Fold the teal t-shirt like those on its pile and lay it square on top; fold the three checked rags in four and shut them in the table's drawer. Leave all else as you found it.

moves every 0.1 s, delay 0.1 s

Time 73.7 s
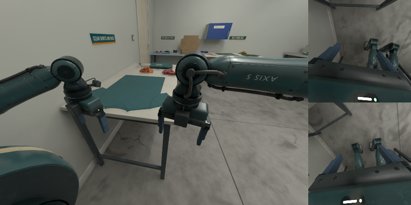C533 R523572307500600500592500461110e591519275 L444576323500600500592500462110e381546289 E523532

hold
R500498500 L500498500
R500494500e500494500 L500494500e500494500
R500489500e500488500 L500489500e500489500
R500484500e500483500 L500484500e500484500
R500479500e500480500 L500479500e500479500
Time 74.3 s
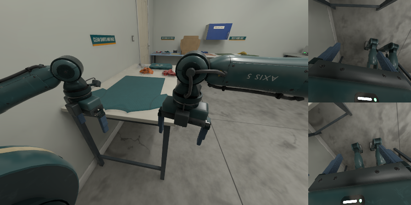C533 R523572307500600500592500461110e590520275 L444576323500600500592500462110e381547289 E523532

R500474500e500477500 L500474500e500474500
R500473500e500476500 L500474500e500473500
R500475500e500476500 L500476500e500475500
R500477500e500476500 L500476500e500476500
R500478500e500477500 L500477500e500477500
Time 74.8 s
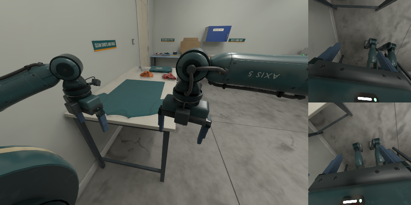C533 R523570307500600500592500461110e590518275 L444575323500600500592500462110e381545289 E523532

R500478500e500477500 L500478500e500478500
R500477500e500477500 L500477500e500477500
R500477500e500477500 L500476500e500476500
R500477500e500477500 L500477500e500477500
R500477500e500477500 L500477500e500477500
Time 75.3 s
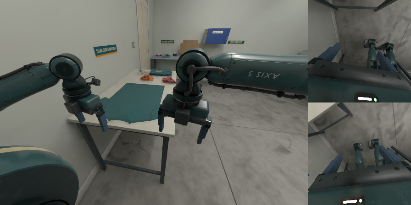C533 R523570307500600500592500461110e590518274 L444574323500600500592500462110e381545289 E523532

R500478500e500478500 L500478500e500478500
R500478500e500478500 L500478500e500478500
R500479500e500478500 L500479500e500479500
R500478500e500478500 L500479500e500478500
R500479500e500478500 L500479500e500479500
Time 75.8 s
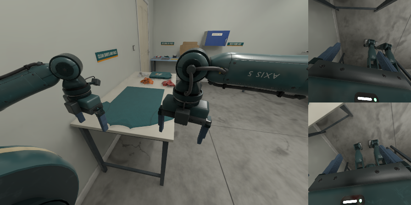C533 R523571307500600500592500461110e590519274 L444574323500600500592500462110e381546289 E523532

R500480500e500479500 L500479500e500480500
R500483500e500481500 L500483500e500483500
R500488500e501485501 L500488500e500488500
R500493500 L500494500
R500498500
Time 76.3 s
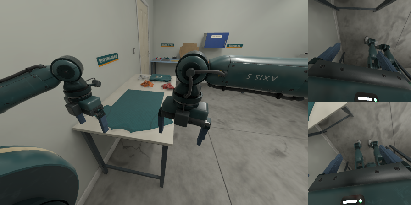C533 R523572307500600500592500461110e591520275 L444576323500600500592500462110e381547289 E523532

hold
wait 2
R500499500
B501499501
B501497503
B502496504
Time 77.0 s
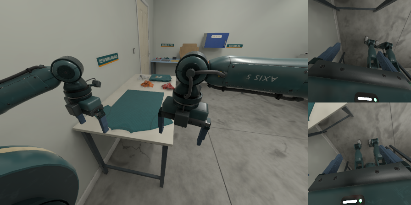C533 R523572307500600500592500461110e591519275 L444576323500600500592500462110e381546289 E523532

B503494505
B504493506
B504492507
B504491508
B505489510
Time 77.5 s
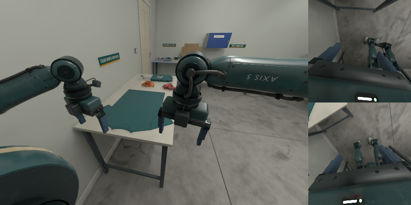C533 R523572307500600500592500461110e590519275 L444576323500600500592500462110e381546289 E523532

B506488511
B507487512
B508485513
B508484515
B509483516
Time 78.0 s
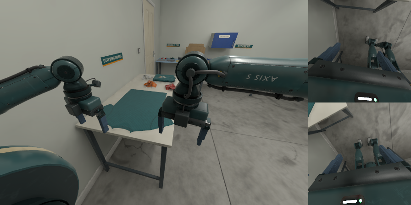C533 R523572307500600500592500461110e591519275 L444576323500600500592500462110e382546289 E523532

B510482517
B510480518
B510479519
B511478520
B512477521
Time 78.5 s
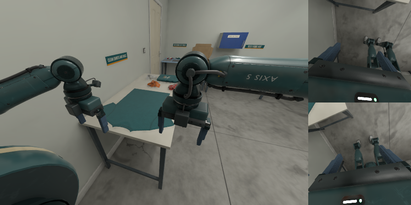C533 R523572307500600500592500461110e591519275 L444576323500600500592500462110e381546289 E523532

B513476522
B514475523
B514474524
B514473525
B515472526
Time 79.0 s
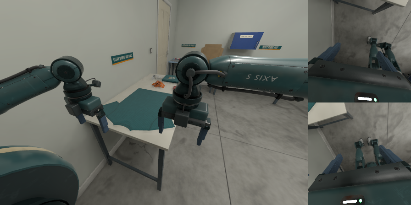C533 R523572307500600500592500461110e591519275 L444576323500600500592500462110e381546289 E523532

B515470527
B516469527
B516469528
B517469529
B517467530
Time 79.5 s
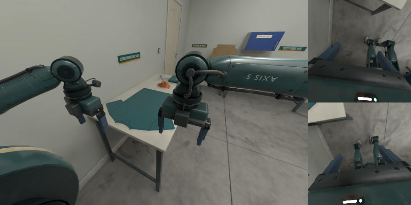C533 R523572307500600500592500461110e590519275 L444576323500600500592500462110e381547289 E523532

B518466531
B519465532
B519465532
B519465533
B519464534
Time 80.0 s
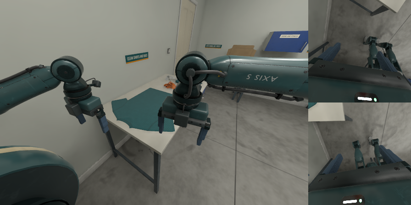C533 R523572307500600500592500461110e590519275 L444576323500600500592500462110e381546289 E523532

B520463534
B520462534
B521462535
B521461536
B521461536
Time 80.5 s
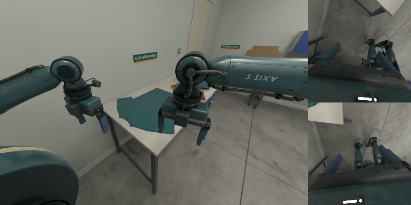C533 R523572307500600500592500461110e592519276 L444576323500600500592500462110e383547288 E523532

B521460536
B522460537
B522460538
B522460537
B522459537
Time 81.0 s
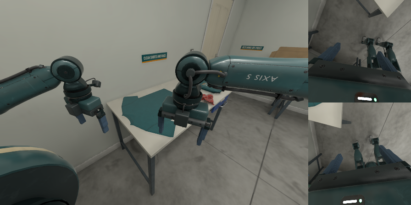C533 R523572307500600500592500461110e590519275 L444576323500600500592500462110e381546289 E523532

B522458538
B522458539
B522459538
B523459538
B523459538
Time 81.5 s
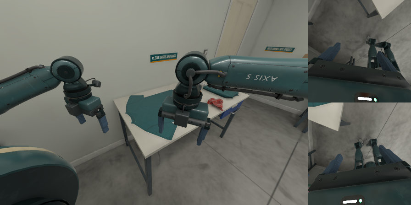C533 R523572307500600500592500461110e590519275 L444576323500600500592500462110e381547289 E523532

B523458538
B522458538
B522458539
B522459539
B522459538
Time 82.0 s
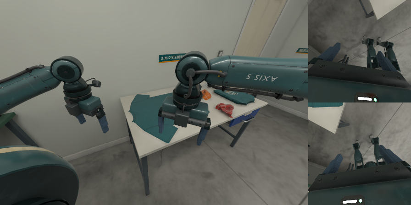C533 R523572307500600500592500461110e590519275 L444576323500600500592500462110e381547289 E523532

B522459537
B522459537
B522460537
B522460537
B522460537
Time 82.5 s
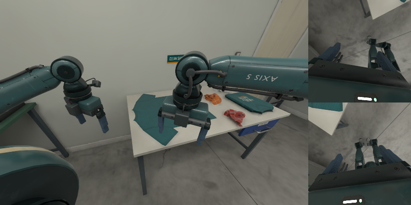C533 R523572307500600500592500461110e590519275 L444576323500600500592500462110e381546289 E523532

B521461536
B521461536
B521462535
B520462535
B520463534
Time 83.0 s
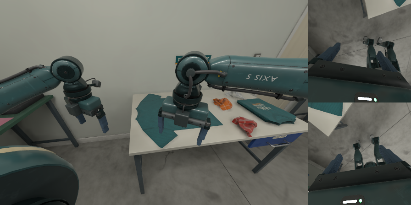C533 R523572307500600500592500461110e591519275 L444576323500600500592500462110e381546289 E523532

B519463534
B519464533
B519465532
B519466532
B518466531
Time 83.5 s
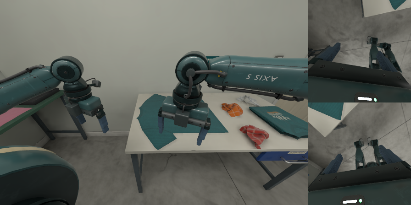C533 R523572307500600500592500461110e590519275 L444576323500600500592500462110e381546289 E523532

B517467530
B517468530
B517469529
B516469528
B515470527
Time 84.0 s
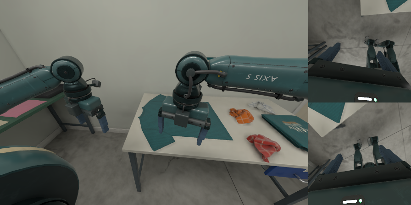C533 R523572307500600500592500461110e591519275 L444576323500600500592500462110e381546289 E523532

B515471526
B515473525
B514474524
B513475524
B513475523
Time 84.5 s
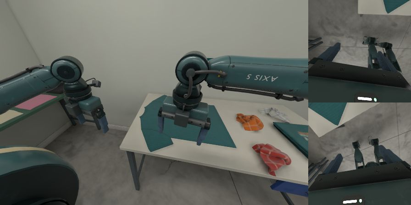C533 R523572307500600500592500461110e590519275 L444576323500600500592500462110e381546289 E523532

B512476521
B512478520
B511479519
B510480518
B509481517
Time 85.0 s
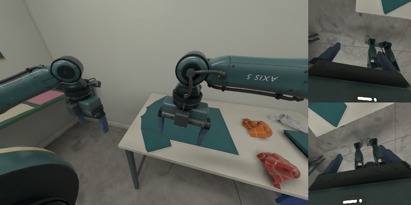C533 R523572307500600500592500461110e590519275 L444576323500600500592500462110e381546289 E523532

B509483516
B509484515
B508485513
B507486512
B506488511
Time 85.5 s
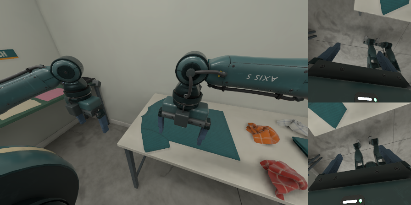C533 R523572307500600500592500461110e591519275 L444576323500600500592500462110e381546289 E523532

B505489510
B505490509
B504492508
B504493507
B503494505
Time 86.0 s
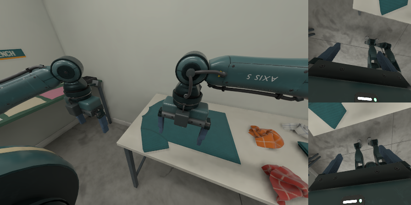C533 R523572307500600500592500461110e590519275 L444576323500600500592500462110e381546289 E523532

B502495504
B501497503
hold
hold
hold
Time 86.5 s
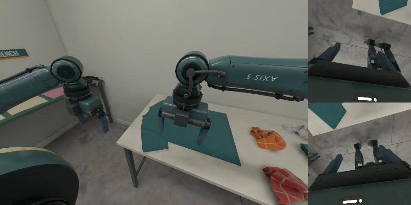C533 R523572307500600500592500461110e590519275 L444576323500600500592500462110e381546289 E523532

hold
R507504497 L502503500
R515508493500500500495 L504508501500500500495
R524513490 L506512501
R530516487500500500495 L507514501500500500495
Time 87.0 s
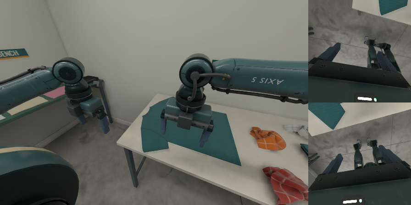C533 R526574305500600500592500461105e594520273 L445578323500600500592500462106e382546289 E523532

R535519485 L509517502
R537520484500500500496 L510518502500500500496
R538520484 L510518502
R538520484499500500496e531511472 L509519502500500500495
R538521483 L509519502
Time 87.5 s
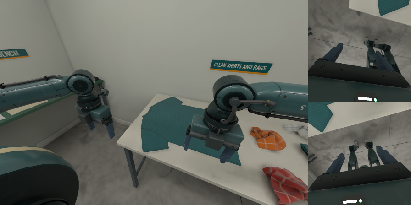C533 R544583297500600501592501461096e611527263 L449586324500600500592500462097e382538290 E523532

R537521483500500500496 L509519502500500499496
R538520484 L510518502
R538520484500500499496 L510518502500500500496
R538520484 L510518502
R538521484500500500496e518512461 L509518502500500500496
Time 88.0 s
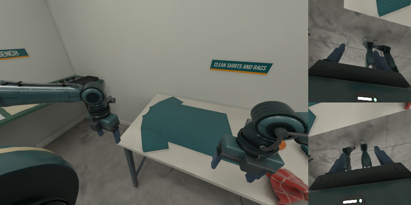C533 R564594288500600501592501461084e625534245 L454597325500600500592500462084e387528294 E523532

R538520484e515512460 L509518502
R538520483499500500495e513512459 L509518503500500499496
R538521483e509512461 L509519503
R537521484500500499496e507511461 L509519502500500500496
R537520484e505510461 L510518502
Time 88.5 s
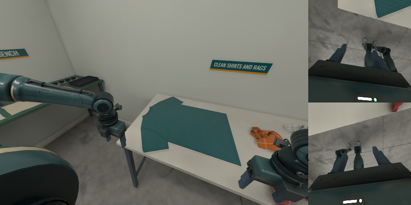C533 R584606279499600500592501461075e633541223 L459607327500600500592500462076e394522302 E523532

R537520484500500500497e502509464 L510518502500500500496
R536519485 L509517502
R533518486 L507516502
R526514489 L506513502
R519510492 L505509501
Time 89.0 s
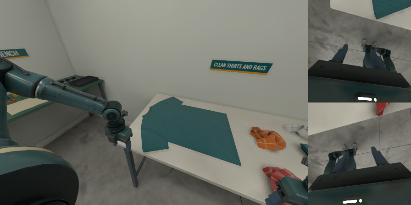C533 R602615272499600500592501461068e634546204 L464615327500600500592500461068e403521310 E523532

R510505496 L503505500
R503501499500500499497
hold
hold
R500500500
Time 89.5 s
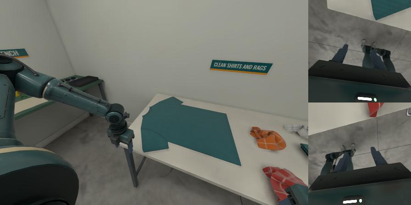C533 R609619269500600500592500462065e634547200 L466619328500600500592500461068e406521313 E523532

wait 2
E492503
E468512
E435524
E404535
E388541
E391539
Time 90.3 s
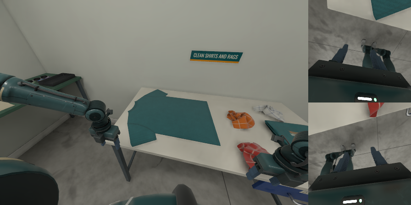C537 R597617291500600500598500482065e636545229 L445617318500600500598500482068e390519291 E510537

E414531
E448519
hold
hold
hold
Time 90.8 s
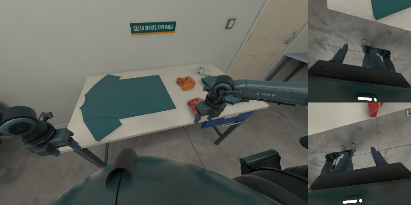C546 R564614325500600500597500523065e624542285 L413614288500600500597500523068e374516241 E486546

hold
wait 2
L499500500
L498499500500499500500
L494499500501498501500
L490499499501497501500
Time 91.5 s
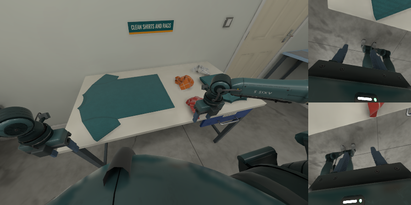C546 R563614326500600500597500524065e624542286 L412614288500600500597500525068e374516239 E486546

L485498499501496502500
L481497498502495503500e497499485
L477497497503494503500e497500481
L475497496503493503500e496502478
L473498494503492503500e497504477
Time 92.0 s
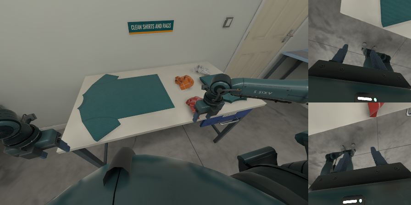C546 R563614326500600500597500524065e624542286 L402612287496600504594503534068e372516232 E486546

L473499493503492503500e496507474
L474501492503491503500
L476503492503491502500
L479505491503491501500
L484508492503492501500e497520476
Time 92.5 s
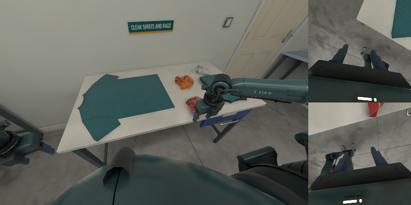C546 R563614326500600500597500524065e624542286 L390613283491599508588504547068e370522218 E486546

L489511493503492500500e498525480
L494514496503493499500e498528483
L499515500503495498500e498532485
L505516504503497497500e499536491
L511518508503499497500
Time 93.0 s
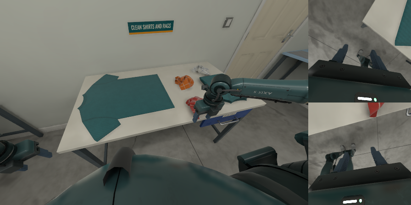C546 R563614326500600500597500524065e624542286 L385620280492599513581499559068e369536207 E486546

L517518512503501497500e501537504
L521515516503502498500e501534509
L524513521503504498500e502533517
L526511523503506499500e502529520
L527508524503507500500e503526523
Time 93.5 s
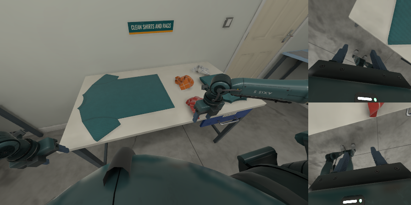C546 R563614326501600500597499524065e624542286 L395628289497598518583492555068e369554210 E486546

L528505525504507501500e503520526
L528503526504508501500e503515528
L527500525504509502500e504513528
L525498524504509503500e505510529
L523497522504509504500e505506529
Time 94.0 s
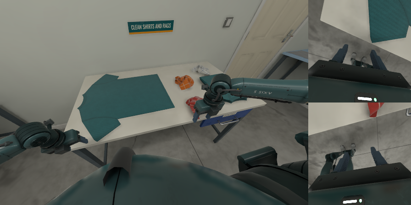C546 R563614326501600500597499524065e624542286 L409630301498597524590491544068e371565224 E486546

L520496520503508505500e504503527
L517495518503507505500e505501525
L514495516503506504500e504499521
L512495513503506504500e504500517
L510496510502505503500e503499514
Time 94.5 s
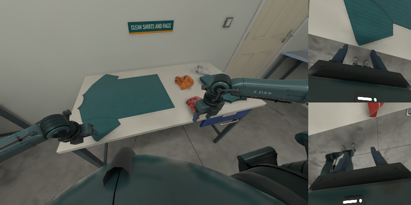C546 R563614326501600500597499524065e624541286 L419628312493595531596497529068e374567238 E486546

L507496507501503502500e502497511
L504498505501502501500
L502499502501501501500
hold
hold
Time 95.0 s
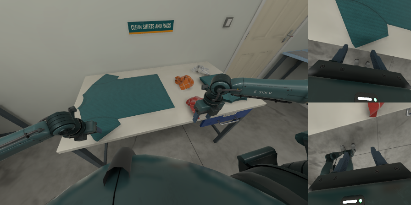C546 R563614326500600500597500524065e624542286 L422626315491594533597500525068e375566243 E486546

hold
R500500500500500501500
R497500500499501502500
R493500499499504503500
R488501498498507505500
R484500497497510507500
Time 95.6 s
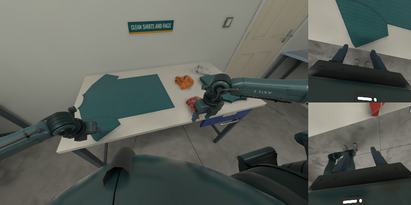C546 R561614325497600499598503521065e624542286 L422626315491594533597500525068e375566243 E486546

R479499497495514510500
R473498497494517512500
R469497497492520513500
R465494497490524515500
R461491497487527516500
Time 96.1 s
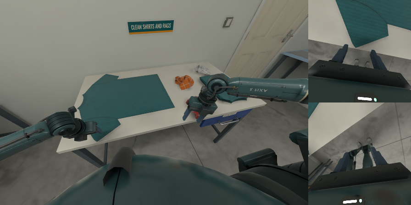C546 R548613324476597492597524489065e623542289 L422626315491594533597500525068e375566243 E486546

R458487499484529517500
R456484501481532518500
R455480505478535519500
R455477508474537520500
R455472513469538520500
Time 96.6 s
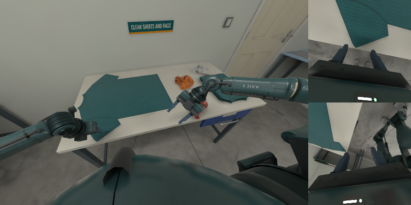C546 R527606324444582487567536435065e620544293 L422626315491594533597500525068e375566243 E486546

R457470517465539520500
R461468523462540521500
R466468529459540521500
R472469535455539522500
R477472539452539523500
